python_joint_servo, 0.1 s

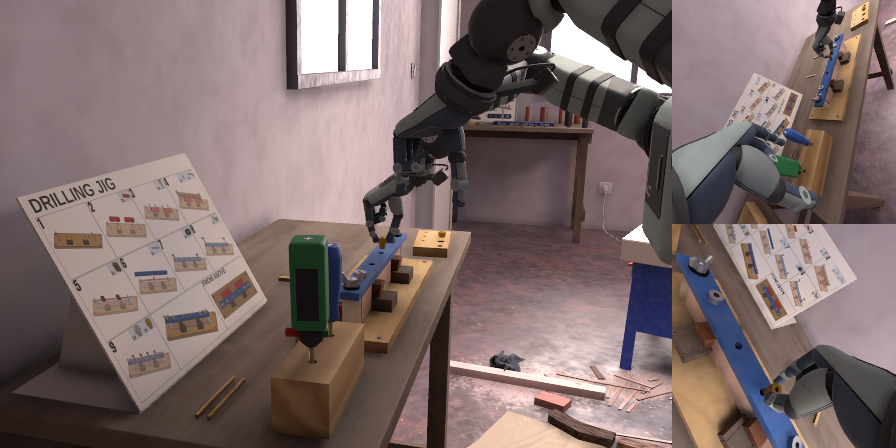R joints 115 32 63 102 51 13 -36, 561 -118 112, 0 -1 -100, 97 26 0, 6, tips 13 25 104, 13 49 106, 6 38 53, -8 35 47. L joints 160 74 58 115 77 -24 -74, 415 319 283, 0 0 -100, -86 51 -1, 48, tips 13 2 105, 12 -80 106, 5 -36 62, -9 -34 55. Torso joints 716. Base. Camera 303 1098 432, 27 -94 -23, -96 -27 0
right.servo_j([2.006, 0.566, 1.099, 1.786, 0.893, 0.223, -0.637])
right.gripper.move(0.006)
right.move_thumb(0.013, 0.025, 0.104)
right.move_index(0.013, 0.049, 0.106)
right.move_middle(0.006, 0.038, 0.053)
right.move_ring(-0.008, 0.035, 0.047)
left.servo_j([2.798, 1.299, 1.008, 2.006, 1.350, -0.415, -1.288])
left.gripper.move(0.048)
left.move_thumb(0.013, 0.002, 0.105)
left.move_index(0.012, -0.080, 0.106)
left.move_middle(0.005, -0.036, 0.062)
left.move_ring(-0.009, -0.034, 0.055)
torso.move(0.716)
base.move(0.000, 0.000, 0.000)

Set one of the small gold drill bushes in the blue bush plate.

right.servo_j([2.000, 0.567, 1.095, 1.787, 0.884, 0.229, -0.641])
right.gripper.move(0.000)
right.move_thumb(0.014, 0.038, 0.101)
right.move_index(0.015, 0.035, 0.101)
right.move_middle(0.006, 0.038, 0.052)
left.servo_j([2.798, 1.300, 1.008, 2.005, 1.351, -0.416, -1.289])
left.gripper.move(0.047)
left.move_thumb(0.013, 0.002, 0.104)
left.move_index(0.012, -0.080, 0.105)
